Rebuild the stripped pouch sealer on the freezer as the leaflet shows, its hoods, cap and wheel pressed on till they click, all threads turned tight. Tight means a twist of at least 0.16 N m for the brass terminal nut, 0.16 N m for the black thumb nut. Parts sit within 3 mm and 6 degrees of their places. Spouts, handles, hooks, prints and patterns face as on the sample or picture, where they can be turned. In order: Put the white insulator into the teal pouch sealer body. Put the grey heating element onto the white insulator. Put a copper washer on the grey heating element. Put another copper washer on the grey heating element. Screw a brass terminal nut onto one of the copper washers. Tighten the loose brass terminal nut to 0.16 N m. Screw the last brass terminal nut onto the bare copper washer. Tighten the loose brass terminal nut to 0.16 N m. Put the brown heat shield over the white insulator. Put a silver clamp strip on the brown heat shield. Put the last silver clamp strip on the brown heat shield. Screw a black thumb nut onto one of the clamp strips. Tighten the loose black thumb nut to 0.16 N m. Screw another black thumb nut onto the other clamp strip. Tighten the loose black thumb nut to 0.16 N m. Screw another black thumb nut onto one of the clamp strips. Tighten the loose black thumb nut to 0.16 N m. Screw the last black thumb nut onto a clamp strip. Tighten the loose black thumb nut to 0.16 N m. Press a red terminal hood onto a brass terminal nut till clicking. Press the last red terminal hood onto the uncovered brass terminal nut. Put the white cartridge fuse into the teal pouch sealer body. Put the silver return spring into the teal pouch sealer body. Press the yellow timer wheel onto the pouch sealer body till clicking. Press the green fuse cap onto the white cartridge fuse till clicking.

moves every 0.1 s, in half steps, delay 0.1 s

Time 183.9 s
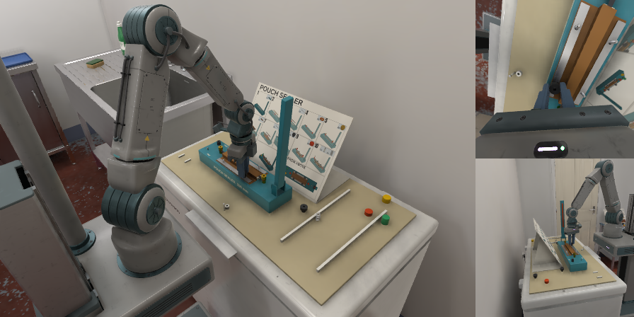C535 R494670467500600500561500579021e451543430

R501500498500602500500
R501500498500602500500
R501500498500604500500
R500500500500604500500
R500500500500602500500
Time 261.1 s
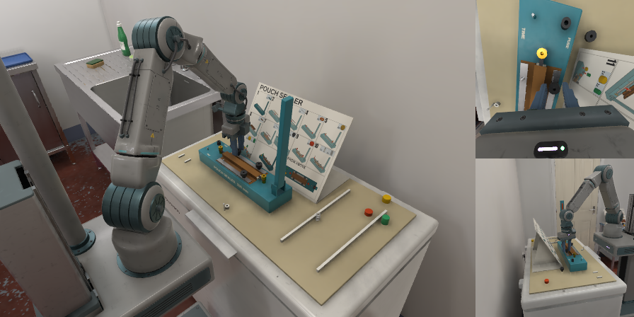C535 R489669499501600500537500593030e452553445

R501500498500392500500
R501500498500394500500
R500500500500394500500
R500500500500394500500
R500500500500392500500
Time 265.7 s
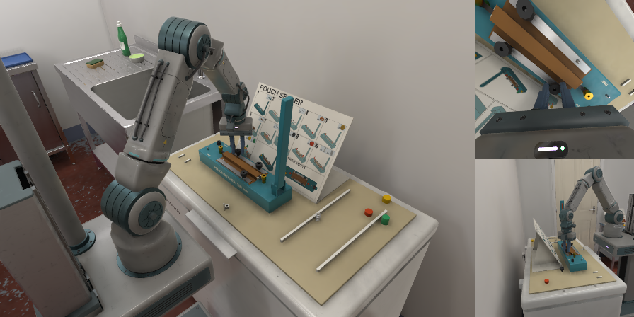C535 R489669499500600500407500537022e464552439

R502500501500608500500
R502500501500606500500
R502500501500606500500
R502500501500608500500
R502500501500608500500
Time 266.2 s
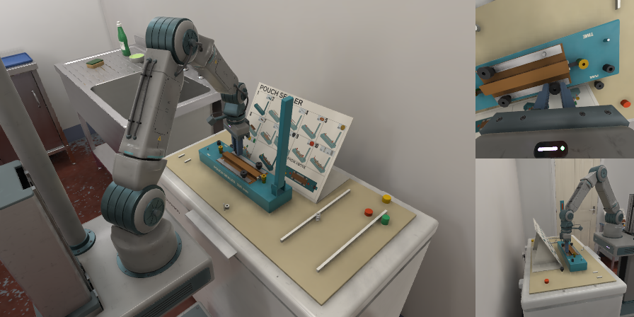C535 R489670499500600500472500596022e457552443

R502500501500606500500
R502500501500606500500
R502500501500608500500
R502500501500608500500
R503500500500606500500
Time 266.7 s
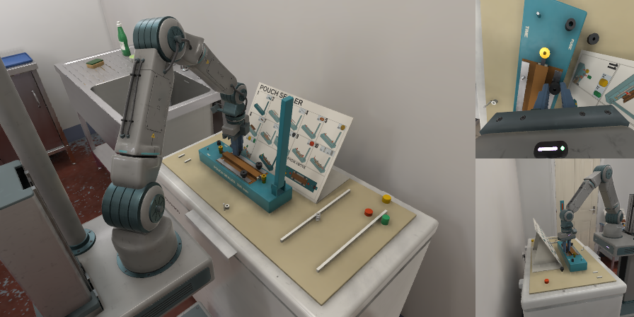C535 R489670499500600500566499575022e449553447

R501500498500606500500
R501500498500608500500
R501500498500608500500
R501500498500608500500
R500500500500600500500
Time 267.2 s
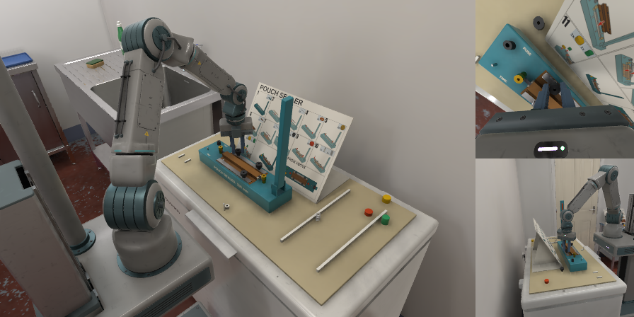C535 R489670499500600500597500474022e440556452

R500500500500562500500
hold
hold
R500500500500500500500
hold
R500500500500500500510
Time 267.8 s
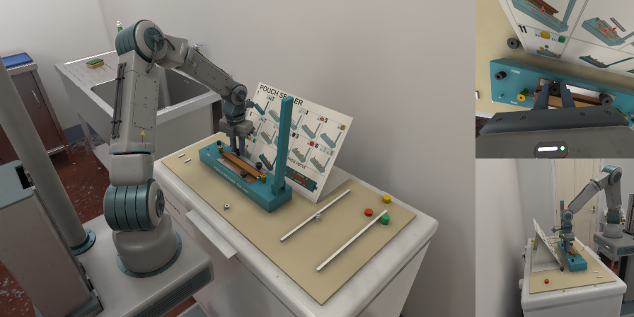C535 R489670499500600500586500449022e438557453

R500500500500500500509
hold
hold
R501500498500492500500
R501500498500454500500
R500500500500416500500
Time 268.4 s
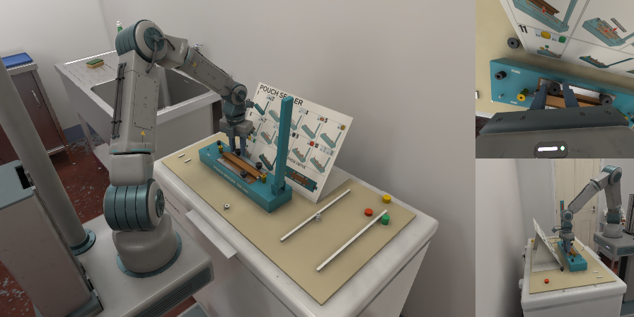C535 R489670499501600500592500462031e439556453

R500500500499398502500
R500498500499394502500
R500498500500392500500
R501500498500392500500
R500500500500392500500
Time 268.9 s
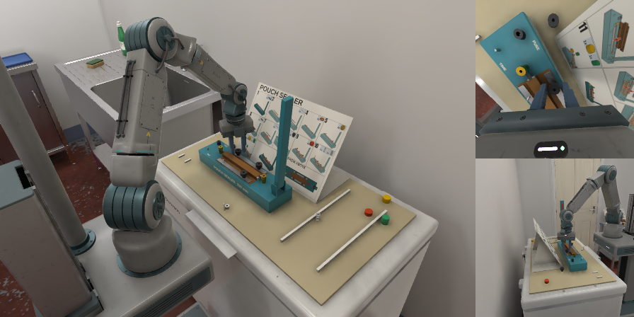C535 R489670499501600500583500556031e447554448

R500500500502394501500
R498500499502394501500
R501500498500392500500
R500500500500392500500
R500498500500394500500
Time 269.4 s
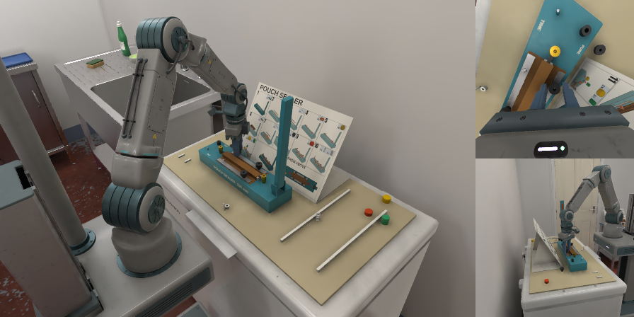C535 R489670499501600500507500600031e456552444

R500498500500394500500
R500500500500394500500
R500502500500392500500
R501500498500392500500
R500500497500394500500
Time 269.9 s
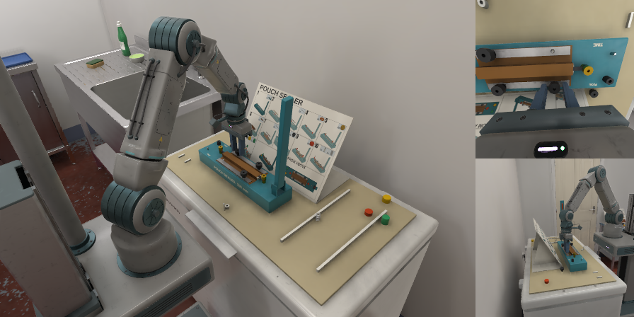C535 R489670499501600501419500559031e464552439

R498500499500394500500
R500500500500392500500
R502500501500392500500
R500500500500394500500
R500500500500394500500
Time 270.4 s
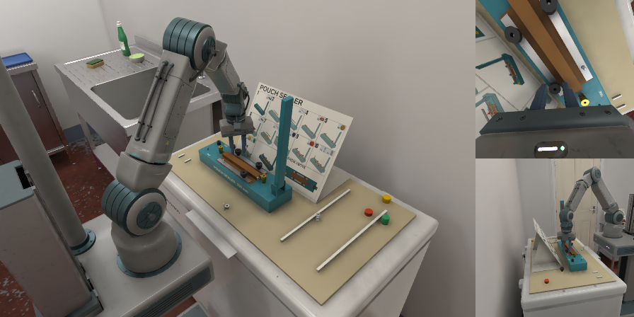C535 R490670499501600500407501463031e472554435

R500500500500394500500
R500500500500394500500
R500500500500392500500
R500500500500392500500
R500500500500394500500
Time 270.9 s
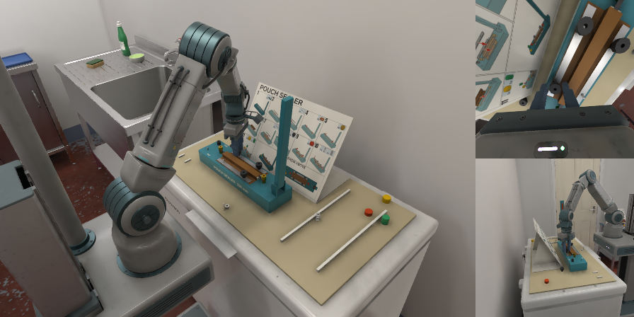C535 R490670499501600500491500400031e481557431

R500500500500394500500
R501500498500392500500
R501500498500400500500
R500500500500438500500
hold
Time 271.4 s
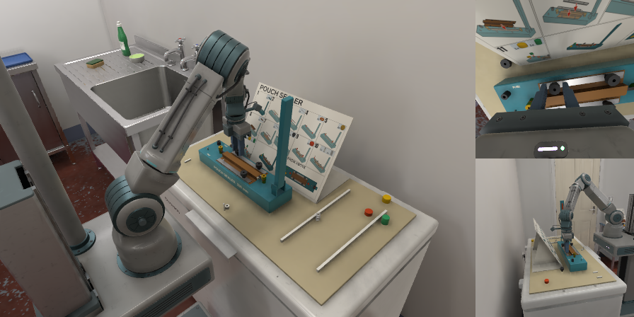C535 R490670499501600500569499427031e489561428

hold
R498500499502500501500
hold
hold
R500500500500500500483
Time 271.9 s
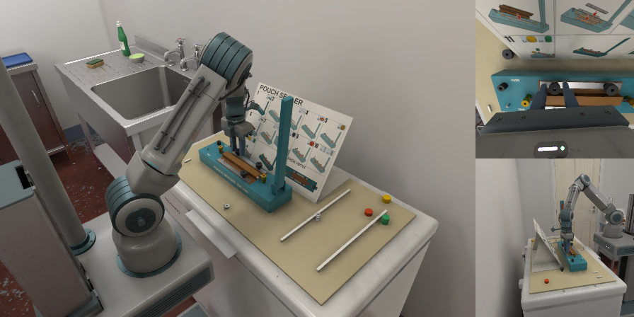C535 R490670499501600501571500430031e489561427

hold
hold
hold
R500500500500508500500
R500500500500544500500
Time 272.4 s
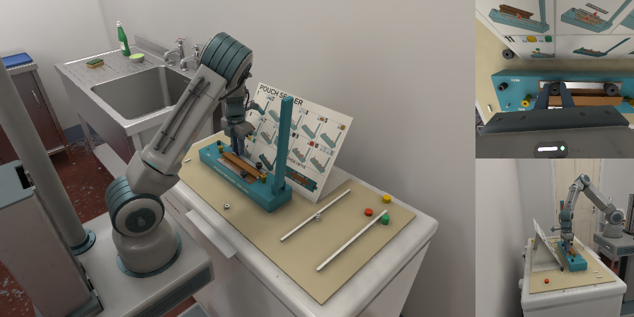C535 R490670499501600500571500430021e489561427

R500500500500584500500
R500500500500602500500
R500500500500604500500
R500500500500606500500
R500500500500606500500
